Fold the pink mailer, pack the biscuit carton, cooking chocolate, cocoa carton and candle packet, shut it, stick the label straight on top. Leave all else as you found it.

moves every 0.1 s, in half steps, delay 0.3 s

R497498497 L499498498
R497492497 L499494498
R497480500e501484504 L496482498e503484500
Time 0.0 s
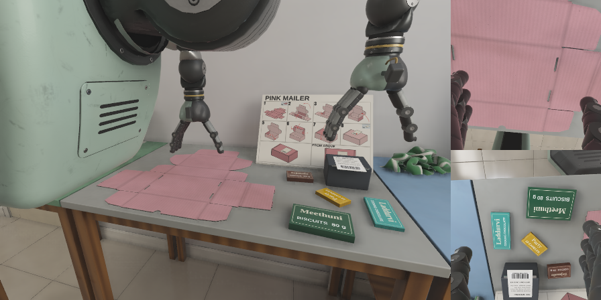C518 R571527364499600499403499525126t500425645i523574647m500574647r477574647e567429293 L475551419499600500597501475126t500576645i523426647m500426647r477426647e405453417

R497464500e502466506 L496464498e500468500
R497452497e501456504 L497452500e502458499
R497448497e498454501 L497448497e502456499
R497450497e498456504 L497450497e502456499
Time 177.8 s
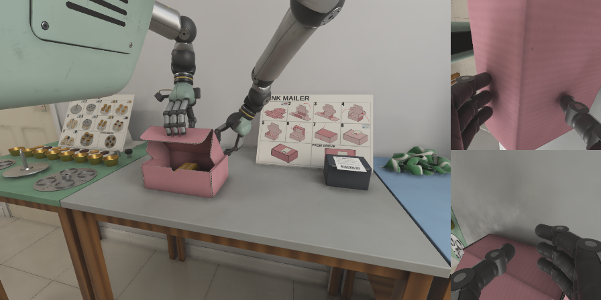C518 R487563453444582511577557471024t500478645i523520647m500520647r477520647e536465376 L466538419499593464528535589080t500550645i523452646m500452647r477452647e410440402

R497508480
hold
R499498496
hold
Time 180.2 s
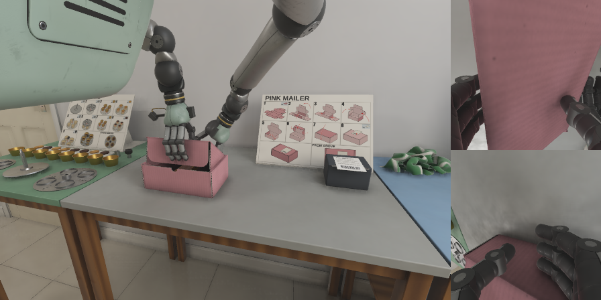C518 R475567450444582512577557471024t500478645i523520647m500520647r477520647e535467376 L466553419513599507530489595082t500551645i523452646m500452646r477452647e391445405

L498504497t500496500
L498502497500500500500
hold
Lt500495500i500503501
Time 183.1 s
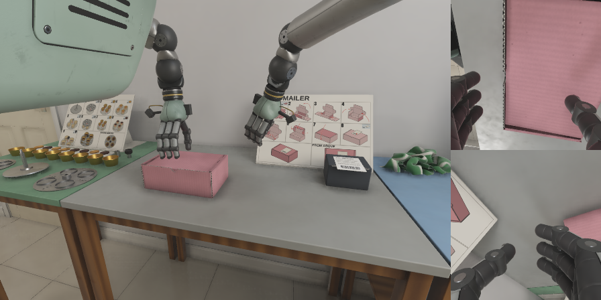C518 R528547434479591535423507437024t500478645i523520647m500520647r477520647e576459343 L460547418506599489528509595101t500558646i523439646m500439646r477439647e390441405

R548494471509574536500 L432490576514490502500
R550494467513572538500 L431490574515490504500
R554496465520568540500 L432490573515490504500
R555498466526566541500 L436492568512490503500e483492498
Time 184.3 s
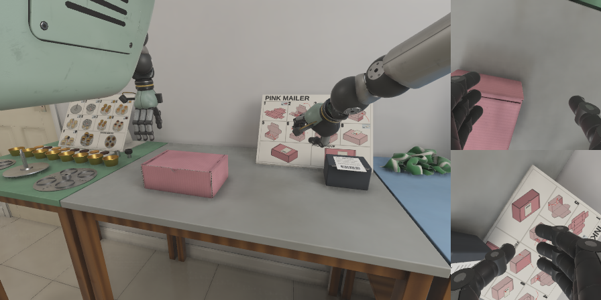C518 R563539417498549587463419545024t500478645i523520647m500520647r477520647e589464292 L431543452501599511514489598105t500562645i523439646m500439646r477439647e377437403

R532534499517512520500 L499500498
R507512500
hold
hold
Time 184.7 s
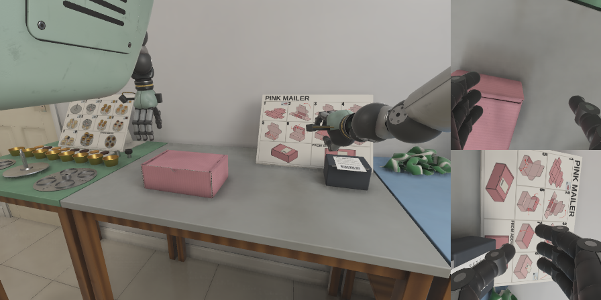C518 R575542415504527596501404527024t500478645i523520647m500520647r477520647e588470294 L431543452501599511514489598105t500562645i523439646m500439646r477439647e377437403

hold
hold
R498498501
R497498502
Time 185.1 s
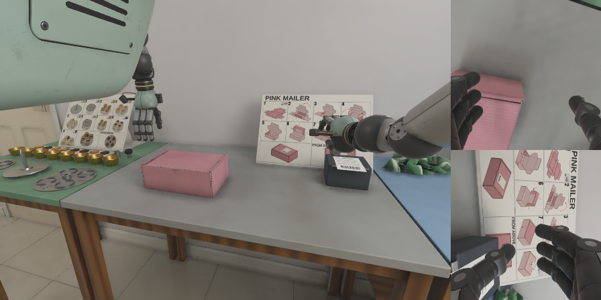C518 R575542415505526597501403526024t500478645i523520647m500520647r477520647e588470294 L431543452501599511514489598105t500562645i523439646m500439646r477439647e377437403

hold
hold
hold
B498502495
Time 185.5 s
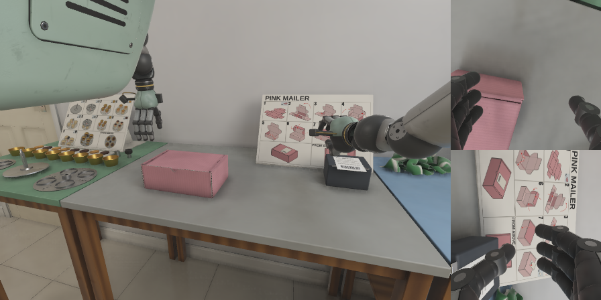C518 R575542416505526597501403526024t500478645i523520647m500520647r477520647e588470295 L431543452501599511514489598105t500562645i523439646m500439646r477439647e377437403

B492509481
B484518463
B479524452
B479524451
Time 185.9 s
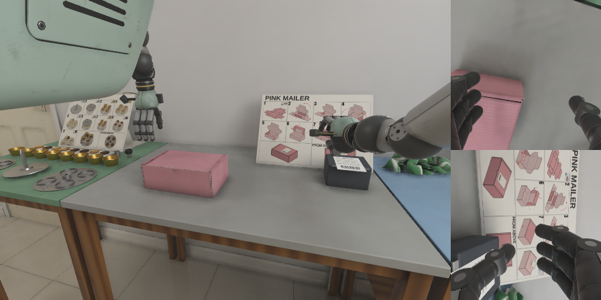C518 R576542414506526596502403526024t500478645i523520647m500520647r477520647e588470294 L433543452501599510515490598105t500562645i523439646m500439646r477439647e377437404

B483520460
B490511477
hold
hold
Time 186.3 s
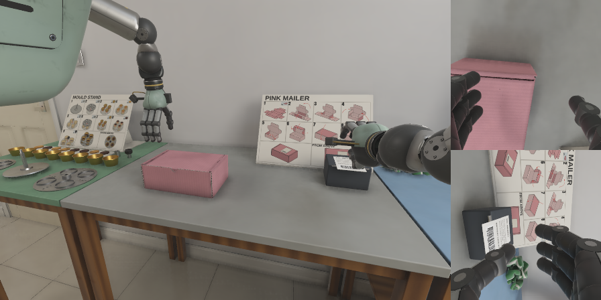C518 R580541387519525595505403525024t500478645i523520647m500520647r477520647e577470269 L443542444503599511528489595105t500562645i523439646m500439646r477439647e381437405

hold
hold
hold
hold
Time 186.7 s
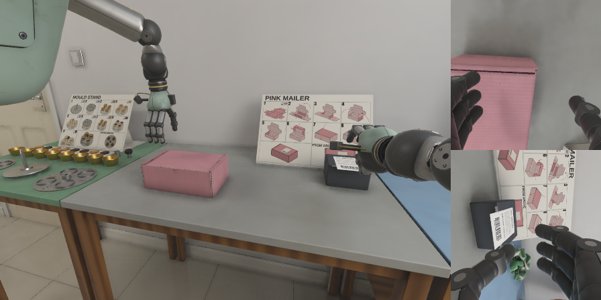C518 R582543384522526594506403525024t500478645i523520647m500520647r477520647e573470262 L446544444503599510531490595105t500562645i523439646m500439646r477439647e383437406

hold
hold
hold
R499504501
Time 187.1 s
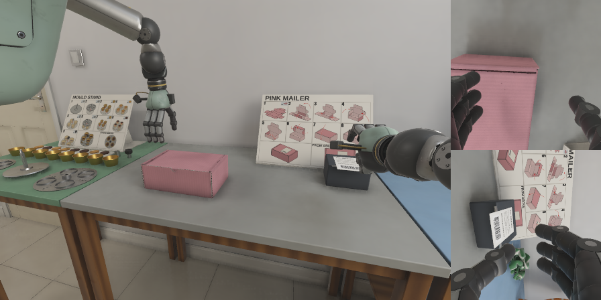C518 R581542383522526594506403525024t500478645i523520647m500520647r477520647e573470262 L445543444503599510531489595105t500562645i523439646m500439646r477439647e383437406

R503534508
R511570521
R515588528
R514582526 L499500499
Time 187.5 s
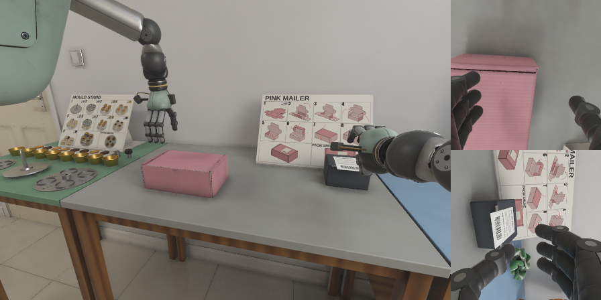C518 R581546384521526594506403525024t500478645i523520647m500520647r477520647e573473264 L445543444503599510531489595105t500562645i523439646m500439646r477439647e383437406

R506550514
hold
hold
R497496497
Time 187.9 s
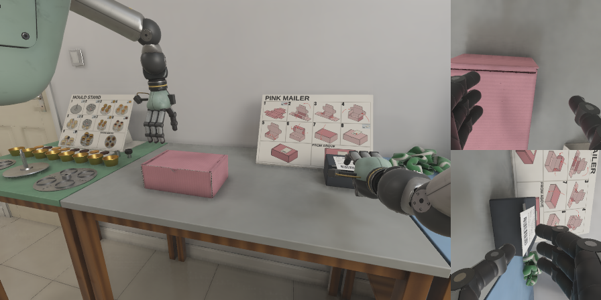C518 R584562390521526594506403525024t500478645i523520647m500520647r477520647e570485274 L446543444503599510531490595105t500562645i523439646m500439646r477439647e383437406

hold
hold
hold
L496500499
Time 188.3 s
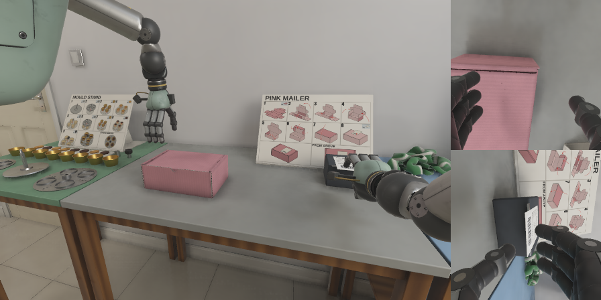C518 R584562389522526594506403525024t500478645i523520647m500520647r477520647e570485274 L445543443503599510531489595105t500562645i523439646m500439646r477439647e383437406

hold
hold
hold
R506506520t500503500i500496500m500496500r500496500 Lt500496500i500504500m500504500r500503500
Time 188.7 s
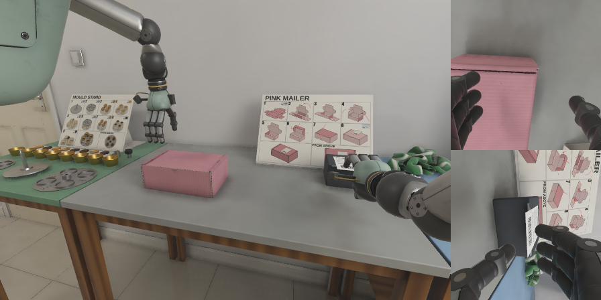C518 R584562389522526594506403525024t500478645i523520647m500520647r477520647e570485274 L445543444503599510531489595105t500562645i523439646m500439646r477439647e383437406

R514512538500498500500t500504499i500497499m500498499r500498499 L496498499t500493500i500508500m500508500r500507500
R514508543t500513496i500493498m500493498r500493498 Lt500490500i500510500m500511500r500510500
R511500538t500502500i500498500m500498500r500498500e495508534 Lt500491500i500511500m500511500r500511500
R508496529t500505498i500497499m500497499r500497499 Lt500493500i500511500m500511500r500511500
R506496522t500511495i500493498m500494498r500493498 Lt500495499i500512500m500511500r500512500
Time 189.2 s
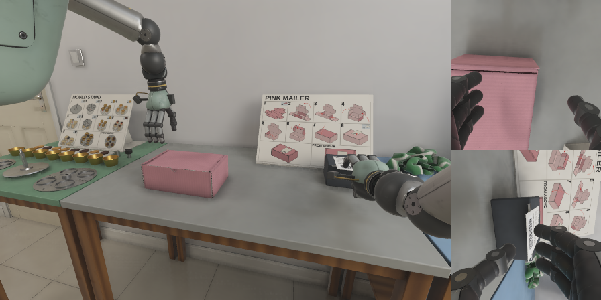C518 R587564395521526594506403525019t500481645i523517646m500518646r477517646e569488279 L445543444503599510531489595096t500558645i523444646m500444646r477444647e383437406

R503498514t500497502i500501501m500500501r500501501 Lt500494499i500512500m500512500r500512500
R502498507 Lt500493500i500512500m500512500r500512500
R499498501 Lt500492500i500512500m500512500r500512500
Rt500496501 Lt500491500i500512500m500512500r500512500
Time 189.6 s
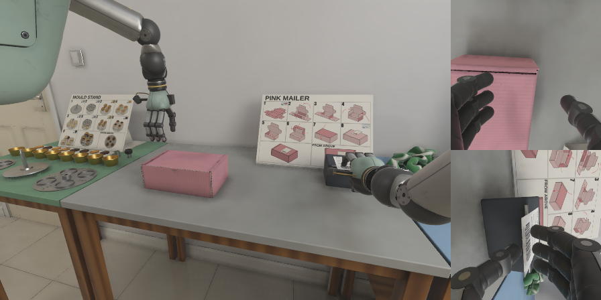C518 R589564402521525594506403525005t500490641i523512645m500513645r477512645e569489283 L445543444503599510531489595075t500550645i523458646m500457646r477457647e383437406

Ri500501500m500501500 Lt500490500i500512500m500512500r500512500
Lt500489500i500512500m500512500r500512500
Lt500489500i500512500m500511500r500512500
Lt500488500i500510500m500511500r500511500
